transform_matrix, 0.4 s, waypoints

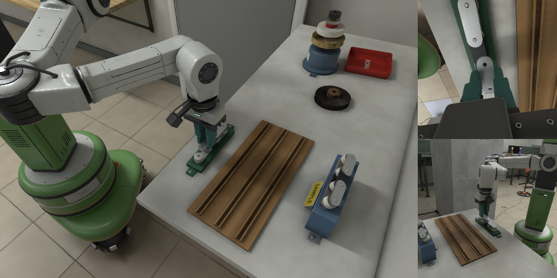R 664 -268 71, 0 0 -100, 86 -51 0, 21. Base. Camera 728 -751 593, -8 68 -73, 100 7 -5
matrix: 0.512 0.859 0.004 0.664 0.859 -0.512 -0.002 -0.268 0.001 0.004 -1.000 0.071; gripper: 0.021
base: 0.000 0.000 0.000

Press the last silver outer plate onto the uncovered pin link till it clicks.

matrix: 0.512 0.859 0.000 0.652 0.859 -0.512 -0.002 -0.275 -0.002 0.001 -1.000 0.063; gripper: 0.000
